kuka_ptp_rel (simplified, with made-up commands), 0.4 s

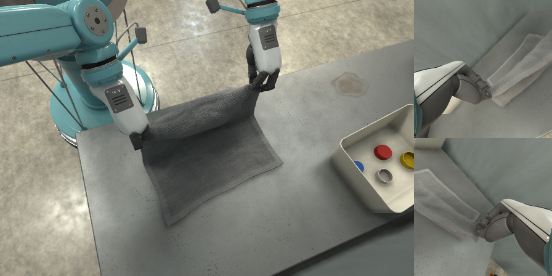R joints 121 32 -122 129 -128 85 -52, 500 -158 141, 0 0 -100, 91 -41 0, 0, tips 16 37 124, 22 50 126, 4 48 125. L joints 73 32 -58 103 44 -73 29, 611 97 151, 4 0 -100, -87 50 -3, 0, tips 16 -36 125, 22 -50 126, 4 -49 125. Torso joints 137. Camera 728 -275 618, -23 38 -90, 78 62 6

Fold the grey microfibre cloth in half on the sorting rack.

R: PTP_REL {A1 -3.99, A2 1.60, A3 -2.96, A4 -11.58, A5 -4.61, A6 -9.02, A7 -6.91}
R: GRIP(0.2)
L: PTP_REL {A1 1.50, A2 -10.50, A3 -1.67, A4 -20.36, A5 -2.64, A6 7.21, A7 -4.10}
